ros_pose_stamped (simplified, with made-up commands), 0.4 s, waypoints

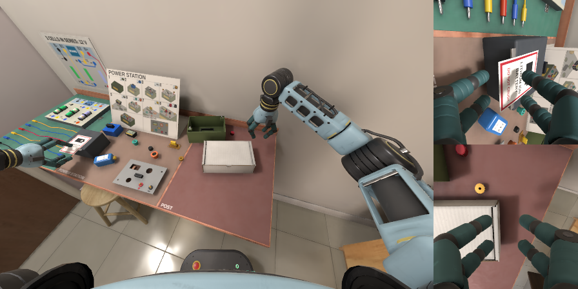R 561 -171 943, 7 0 -100, 0 -100 0, 32, tips 18 -24 131, 19 24 131, -19 24 131, -19 -24 131. L 501 648 883, 72 -17 -67, 65 -16 74, 39, tips 19 27 131, 19 -28 131, -19 -28 131, -19 28 132. Base. Camera 131 3 1369, 65 0 -76, 1 -100 0
right_pose: {position: {x: 0.5610, y: -0.1708, z: 0.9427}, orientation: {x: -0.999, y: -0.001, z: -0.035, w: 0.001}}
right_gripper: {position: 0.0317}
right_thumb: {thumb_x: 0.0184, thumb_y: -0.0238, thumb_z: 0.1310}
right_index: {index_x: 0.0186, index_y: 0.0241, index_z: 0.1313}
right_middle: {middle_x: -0.0186, middle_y: 0.0240, middle_z: 0.1308}
right_ring: {ring_x: -0.0186, ring_y: -0.0240, ring_z: 0.1311}
left_pose: {position: {x: 0.5006, y: 0.6484, z: 0.8835}, orientation: {x: 0.719, y: 0.562, z: 0.253, w: 0.319}}
left_gripper: {position: 0.0385}
left_thumb: {thumb_x: 0.0187, thumb_y: 0.0268, thumb_z: 0.1312}
left_index: {index_x: 0.0186, index_y: -0.0279, index_z: 0.1309}
left_middle: {middle_x: -0.0186, middle_y: -0.0284, middle_z: 0.1314}
left_ring: {ring_x: -0.0186, ring_y: 0.0279, ring_z: 0.1316}
base: {forward: 0.0000, left: 0.0000, turn_left: 0.000}

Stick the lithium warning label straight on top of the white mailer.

right_pose: {position: {x: 0.5609, y: -0.1707, z: 0.9429}, orientation: {x: -0.999, y: -0.001, z: -0.035, w: 0.000}}
right_gripper: {position: 0.0322}
right_thumb: {thumb_x: 0.0184, thumb_y: -0.0241, thumb_z: 0.1315}
right_index: {index_x: 0.0186, index_y: 0.0245, index_z: 0.1314}
right_middle: {middle_x: -0.0186, middle_y: 0.0244, middle_z: 0.1316}
right_ring: {ring_x: -0.0186, ring_y: -0.0240, ring_z: 0.1317}
left_pose: {position: {x: 0.5025, y: 0.6473, z: 0.8815}, orientation: {x: 0.718, y: 0.563, z: 0.254, w: 0.320}}
left_gripper: {position: 0.0241}
left_thumb: {thumb_x: 0.0187, thumb_y: 0.0188, thumb_z: 0.1312}
left_index: {index_x: 0.0186, index_y: -0.0201, index_z: 0.1309}
left_middle: {middle_x: -0.0186, middle_y: -0.0189, middle_z: 0.1314}
left_ring: {ring_x: -0.0186, ring_y: 0.0184, ring_z: 0.1316}
